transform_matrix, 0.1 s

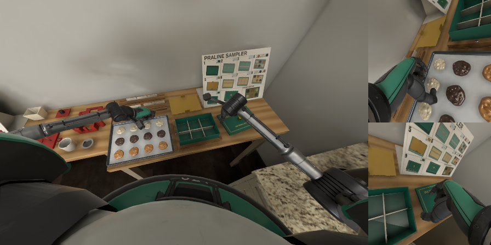R 473 -138 110, 0 0 -100, 94 -35 0, 37, tips 15 11 124, 15 82 125, 6 43 74, -10 40 66, -22 39 60. L 426 263 36, -1 0 -100, -91 42 1, 35, tips 15 -13 111, 15 -81 112, 6 -44 74, -10 -40 66, -21 -39 59. Base. Head 8 56. Camera 73 10 610, 55 8 -83, 14 -99 0
right matrix: 0.349 0.937 -0.002 0.473 0.937 -0.349 0.001 -0.138 0.001 -0.003 -1.000 0.110; gripper: 0.037; thumb: 0.015 0.011 0.124; index: 0.015 0.082 0.125; middle: 0.006 0.043 0.074; ring: -0.010 0.040 0.066; little: -0.022 0.039 0.060
left matrix: -0.417 -0.909 -0.007 0.426 -0.909 0.417 0.000 0.263 0.003 0.006 -1.000 0.036; gripper: 0.035; thumb: 0.015 -0.013 0.111; index: 0.015 -0.081 0.112; middle: 0.006 -0.044 0.074; ring: -0.010 -0.040 0.066; little: -0.021 -0.039 0.059
base: 0.000 0.000 0.000
head: 0.139 0.971

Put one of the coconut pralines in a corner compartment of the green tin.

right matrix: 0.414 0.910 -0.002 0.471 0.910 -0.414 0.002 -0.136 0.000 -0.003 -1.000 0.109; index: 0.015 0.083 0.125; middle: 0.007 0.043 0.075; ring: -0.010 0.041 0.066; little: -0.021 0.039 0.060
left matrix: -0.418 -0.909 -0.007 0.426 -0.909 0.418 0.000 0.262 0.003 0.007 -1.000 0.036; gripper: 0.034; index: 0.016 -0.081 0.113; middle: 0.006 -0.044 0.075; ring: -0.010 -0.040 0.067
